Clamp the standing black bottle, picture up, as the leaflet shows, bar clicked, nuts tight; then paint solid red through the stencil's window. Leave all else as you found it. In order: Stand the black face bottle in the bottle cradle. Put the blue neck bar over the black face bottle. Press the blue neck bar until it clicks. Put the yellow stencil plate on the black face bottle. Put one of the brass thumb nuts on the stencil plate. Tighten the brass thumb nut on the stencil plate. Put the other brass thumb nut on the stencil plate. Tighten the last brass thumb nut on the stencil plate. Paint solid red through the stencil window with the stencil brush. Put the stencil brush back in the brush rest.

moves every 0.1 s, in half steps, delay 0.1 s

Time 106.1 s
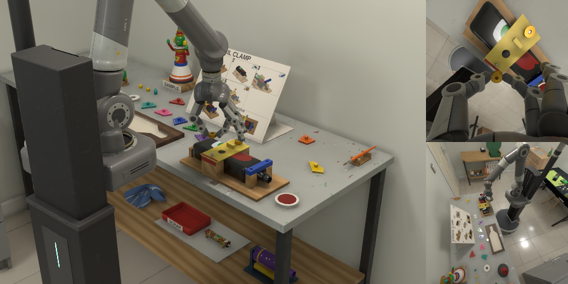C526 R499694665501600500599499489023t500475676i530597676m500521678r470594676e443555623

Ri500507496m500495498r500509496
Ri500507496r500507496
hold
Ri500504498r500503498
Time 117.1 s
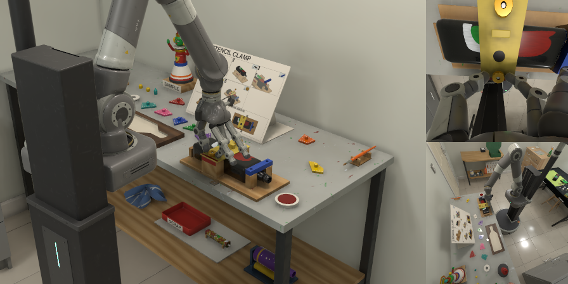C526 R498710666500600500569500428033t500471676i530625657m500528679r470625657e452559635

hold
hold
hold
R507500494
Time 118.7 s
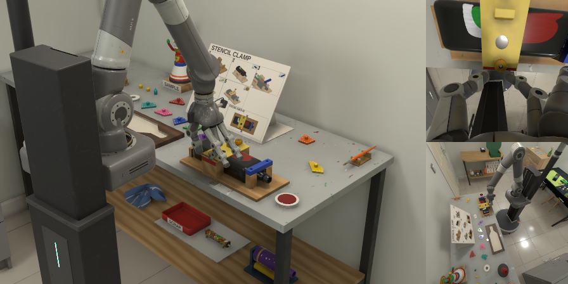C526 R494710660501600500569500428032t500471675i530625657m500527678r470625657e449557631

R530500533
R512500549t500501500
R508504535499494498500
R497504511500464500500t500503500
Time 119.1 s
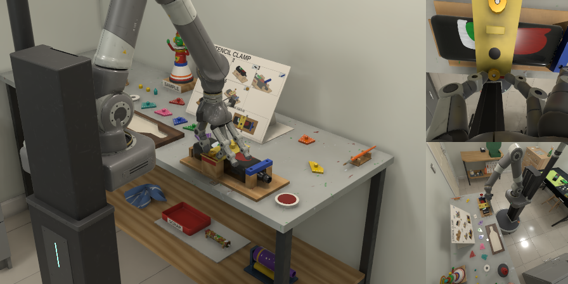C526 R499710664500600500570500429034t500469676i530625657m500526678r470625657e453559634

R495500504502428499500
R499500502502414499500t500501500
R502502501500420500500
R500500500500452500500t500499500
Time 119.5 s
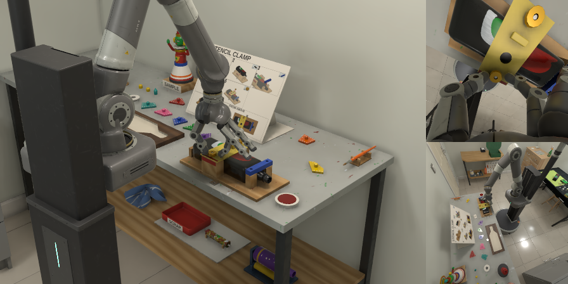C526 R499710665500600500597500474032t500471676i530625657m500526678r470625657e454559633

hold
R500500500
hold
Rt500504500m500496500
Rt500505500m500495500
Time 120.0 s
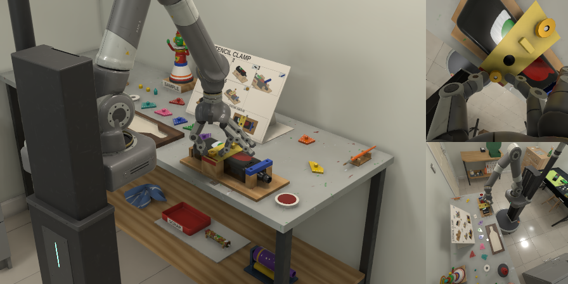C526 R499710665500600500599500487032t500471676i530625657m500526678r470625657e455559632

R500502500m500495500
Rt500499500m500495500
R500502500m500495500
Rm500499500
Rt500511497i500497502m500487495r500497503
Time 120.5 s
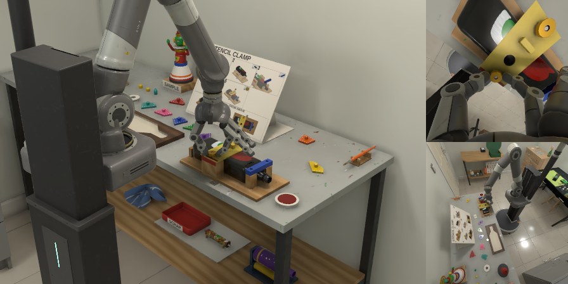C526 R499710665500600500599500487025t500472676i530625657m500520678r470625657e455559632

Rt500521493i500494505m500473488r500493506
Rt500528489i500493506m500463480r500493506
Rt500526489i500492506r500492506
Rt500526489i500492506m500463480r500492506
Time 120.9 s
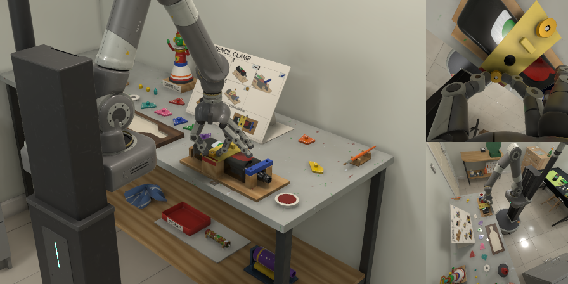C526 R499711665500600500599500487020t500475675i530619662m500519677r470619662e455559632

Ri500492506r500492506
Ri500492505r500492505
Ri500492505r500492505
R502500499500502500500i500492505r500492505
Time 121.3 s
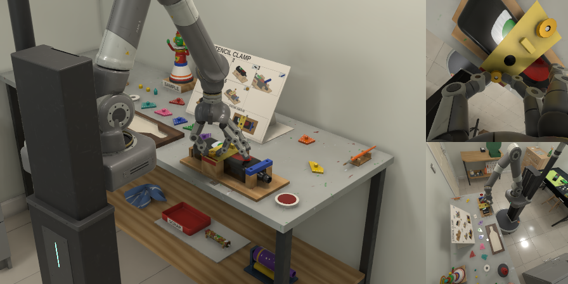C526 R499711665500600500599500487020t500476675i530608669m500519677r470608669e455559632

R502500499500516500500i500492505r500492505
R502500499499530498500
R502500499499538498500
R501500498500542500500
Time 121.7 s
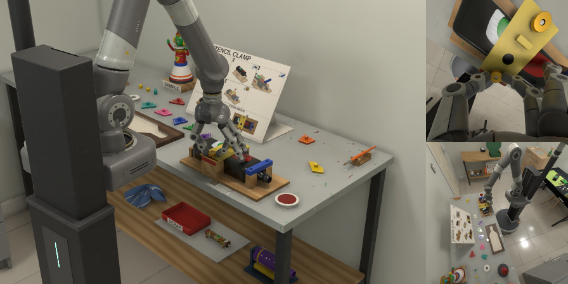C526 R499711665500600500596500474020t500475675i530600675m500519677r470600675e454559633

R501500498500546500500
R498500494498548501500
R496500493498548501500
R496500493500546500500
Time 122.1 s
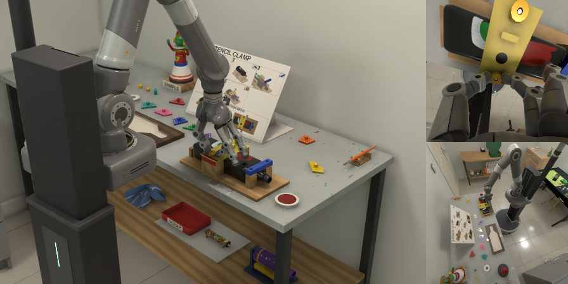C526 R499711666500600500582500443019t500476675i530599675m500518677r470599675e453559634

R493500492500546500500
R493500492499548502500
R496500495499546502500
R497500497500540500500
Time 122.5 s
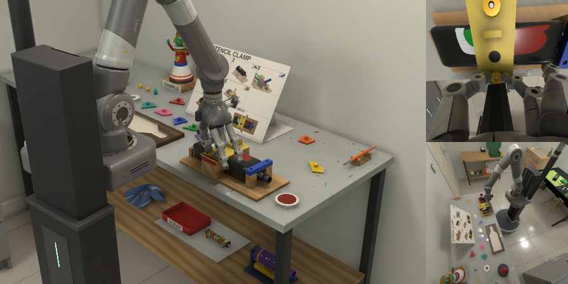C526 R499711665500600500558500418019t500476675i530599675m500518677r470599675e452559636

R497500497500524500500
hold
hold
R497500497500502500500t500519493m500471487
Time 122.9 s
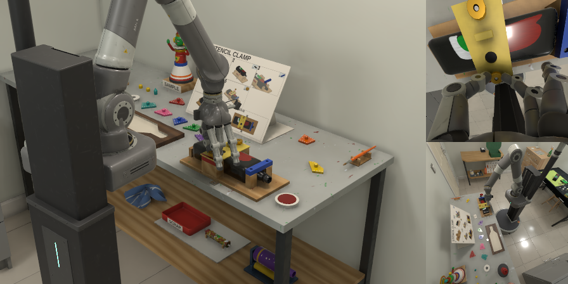C526 R499711665500600500546500411019t500476675i530599675m500518677r470599675e452559636

Rt500507498m500490497
Rt500499500m500501500
Rt500498500m500502500
Rt500497500m500503500
